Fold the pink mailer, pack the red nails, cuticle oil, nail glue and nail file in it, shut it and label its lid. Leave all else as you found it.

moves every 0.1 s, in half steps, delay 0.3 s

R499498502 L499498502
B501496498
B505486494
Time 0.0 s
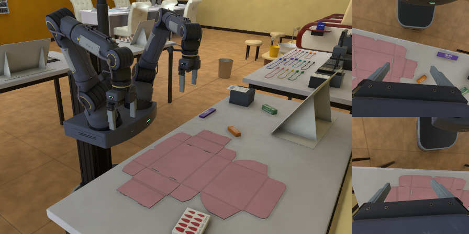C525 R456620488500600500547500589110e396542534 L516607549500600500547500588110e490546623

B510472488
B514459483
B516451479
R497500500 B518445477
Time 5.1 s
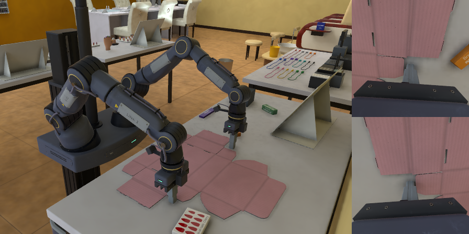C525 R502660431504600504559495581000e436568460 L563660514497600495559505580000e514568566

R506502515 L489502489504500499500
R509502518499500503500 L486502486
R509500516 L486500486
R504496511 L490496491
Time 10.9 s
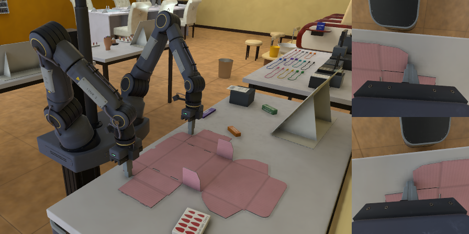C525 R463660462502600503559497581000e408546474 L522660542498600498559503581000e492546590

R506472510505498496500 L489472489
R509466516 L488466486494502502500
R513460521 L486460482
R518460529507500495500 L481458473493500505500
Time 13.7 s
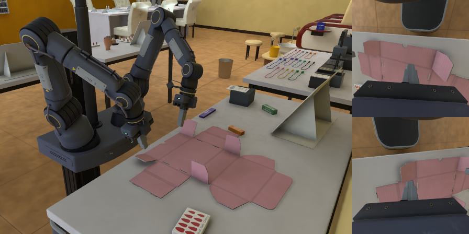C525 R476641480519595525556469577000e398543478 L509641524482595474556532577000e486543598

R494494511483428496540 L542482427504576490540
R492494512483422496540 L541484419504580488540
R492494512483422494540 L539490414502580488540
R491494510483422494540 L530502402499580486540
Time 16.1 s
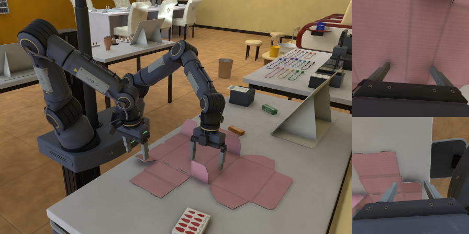C525 R470648476512599512420502560065e398545474 L533657479497599489579496439110e511572555

R506524504515500490471
R506522509513500490500
R506522510512500491500
R506518509510500492500
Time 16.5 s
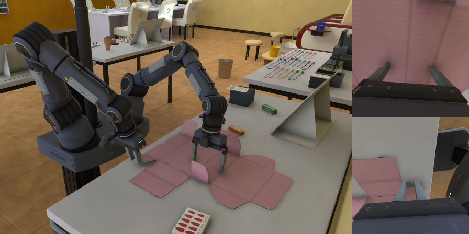C525 R469651473518596523421500561022e397547470 L534658479495599490579498439109e512573555

R502510506
R501502502501502497500
R501498502
R501498502500500500500
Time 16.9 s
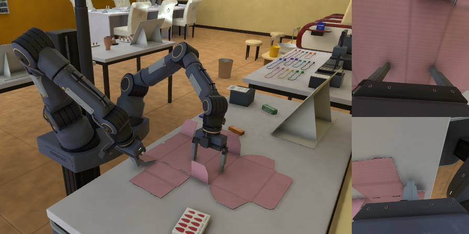C525 R470656475525591533421500561000e399550465 L534659479494599490579499439109e512574554

hold
R504496509
R508492514500498500500
R511482517
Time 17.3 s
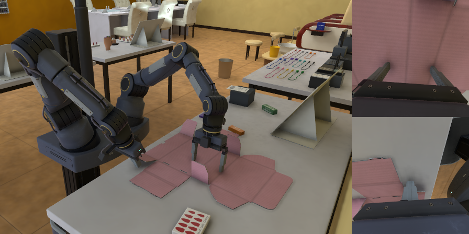C525 R471657475526591533421500562000e398551464 L534659480494599490579499439109e512574554

R510472515
R515464522
R520462529
R525464535
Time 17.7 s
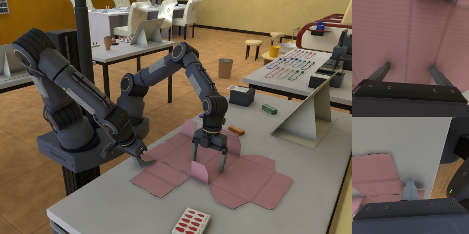C525 R472655477526591534421500561000e399550465 L534659480494599490579499439109e512574554

R529468540
R533476545
R536486548
R536500548
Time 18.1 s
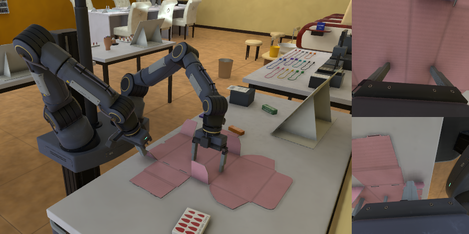C525 R475649481526591534421500561000e398548469 L534659480494599490579499439109e512574554

R533514545
R530524542
R525532535
R519536527
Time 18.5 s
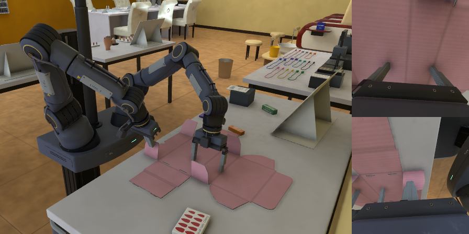C525 R483645492526591533421500561000e404548470 L534659480494599490579499439109e512574554

R514536520 L501516504498500494460
R510530515 L501484504498500494460
R506524510 L500444506495502493460
R500518506 L498398512
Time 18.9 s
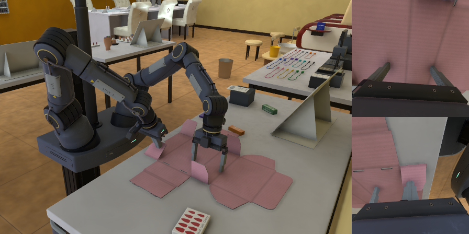C525 R489652499526591534421500561000e413550469 L534659480494599490579499439109e512574554

R499512503 L494384528498500501500
R499514503 L494414567497500508460
L492456611492500512460
L492480637490500513460
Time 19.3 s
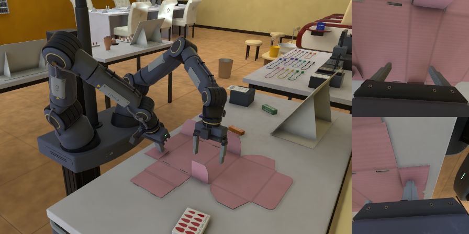C525 R491657501526591534421500561000e418552468 L534648481497599488579495438094e509568559

L489488636490500513460
L489492636491500514460
L490494637491500514460
L490502631488500513460
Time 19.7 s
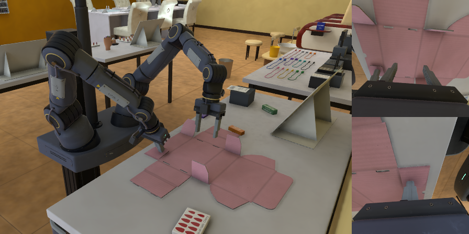C525 R491657501526590533421501561000e418552468 L533635501491598483579497439069e507557580

L489512625486500514500
L488526615486500514500
L485540598487500511500
L479550549492502507500
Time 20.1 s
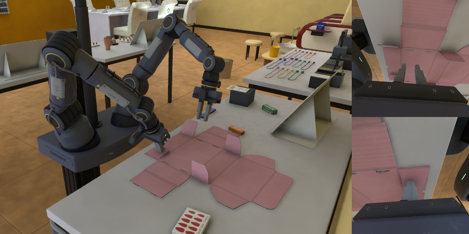C525 R491657501526591533421500561000e418552468 L531634526483596476579499439024e498550603

L473552502
L472530472499500503500
L471504464
L468488459
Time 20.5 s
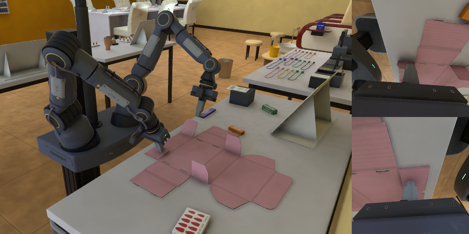C525 R491657501526591533421501561000e418552468 L528642549475591467579499439000e492549612

L464490454
L464500454
L466514458
L467524461
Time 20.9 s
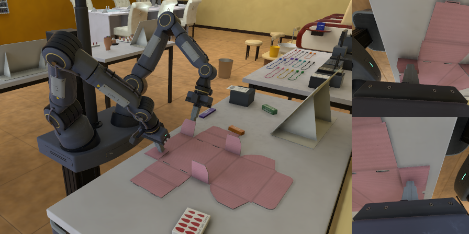C525 R491657501526591533421500561000e418552468 L522645542474590466579500439000e494549610

L474532467
L479536474
R498510501 L484536481
R495496498499500503500 L489530487
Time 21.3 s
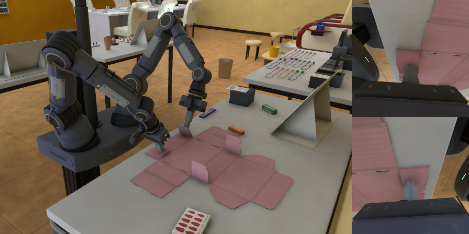C525 R491657501526591533421500561000e418552468 L515648532474591466579500439000e496550607

R491478493497500503540 L493522492
R486454486493500505540 L495512498
R482438481490500506540 L497498503502500499540
R479430474485500510540 L505468513505500496540
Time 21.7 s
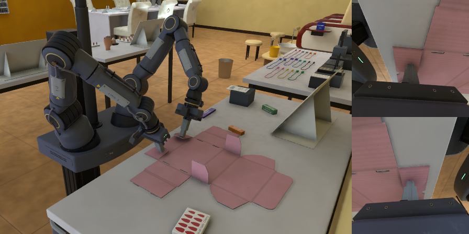C525 R490656501525591533421500561000e418552468 L511655528474590466579500439000e501552602

R475428469482500514540 L519434520508500493540
R470438473480500514540 L529406519513500489540
R468452478476500516540 L535400501518500486540
R470464490472502516536 L540434450518500486540
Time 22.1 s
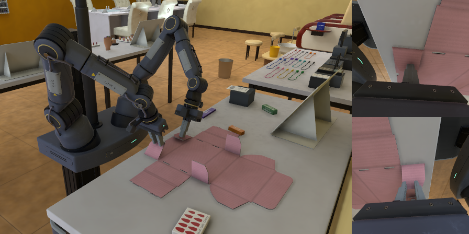C525 R488647498522593528421500561020e410547473 L511656528474591467579501439000e500551603

R479476502468502513500 L542480399513500489540
R489494504478500509500 L544508373511500489540
R495510504 L541512370508500488540
R498526501 L539512370508500488532
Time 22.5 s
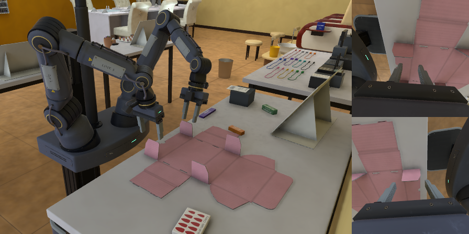C525 R481634492510599510421502561085e404543479 L519636527484596478579499439049e494547602

R498536501 L539516370508500488500
R500542500 L533536388506500489500
R500544500 L528556407505500491500
R500536500 L516568448
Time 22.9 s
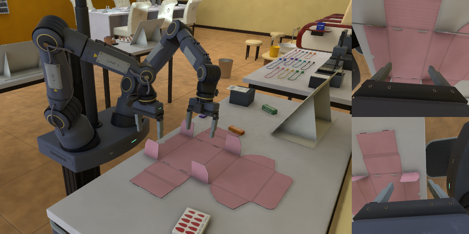C525 R480635493506600500421505561092e406543480 L528638499491598485579498439107e506556578

R499528503 L505568481
R497514503 L500542500
hold
L498502501499500498500
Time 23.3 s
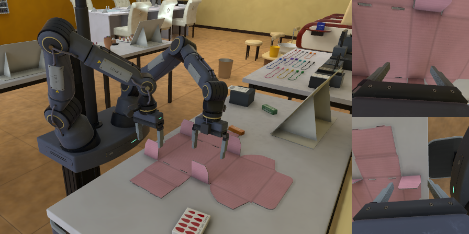C525 R480644492506600500421505561092e411544479 L534648480496599490579497439110e510569557

hold
R503502501 L500502500
R509516501 L501516502
R517530500 L501534502
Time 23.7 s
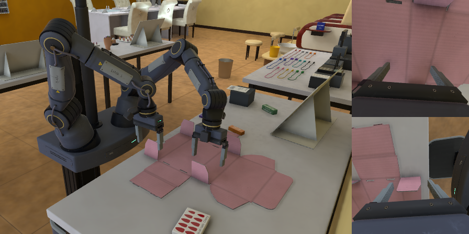C525 R480646493506600500421505561092e412545479 L534653480497599489579496439110e510570556

R516528498 L501540502
R511516496 L501532502e514518497
R508504493 L501528502
R512498491
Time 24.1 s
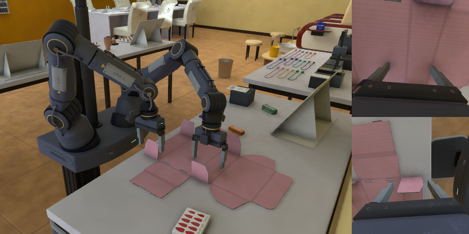C525 R482649492506600500421505561092e416546478 L534657480497599489579496439110e511572556

R512488491
R515480490
R519472484
R525468481
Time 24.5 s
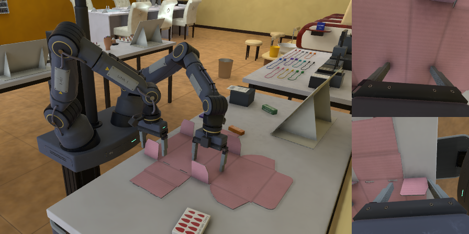C525 R484651491506600500421504561093e419547478 L534659480495599491579499439110e513574555

R528470478
R532472477
R535478473
R530484477496500495462
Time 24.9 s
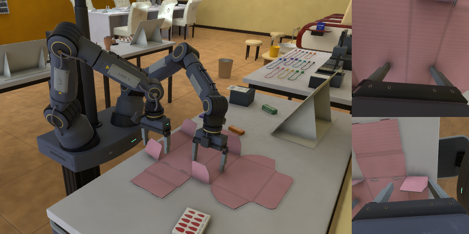C525 R487646489505600501421503561094e418547477 L534659480495599491579499439109e513574555

R504488505
R477488539 L499524503
R466500578
R473520599499500498500
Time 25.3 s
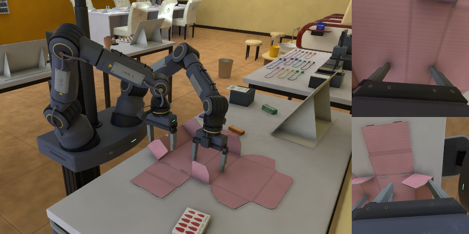C525 R492641485505600501421503561093e420548476 L534659480494599491579499439109e513574555

R494548599500500494500
R511566588500500489500
R519564564499500487500
R521552541499500487500
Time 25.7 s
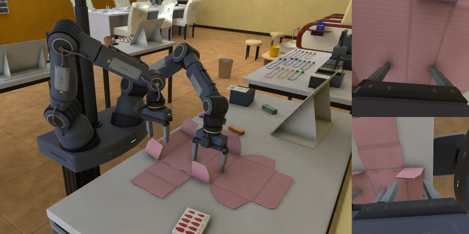C525 R487642499507600499421506561061e418545481 L534659480494599491579499439109e513574555

R523528510
R524510490
R521488483
R514474488
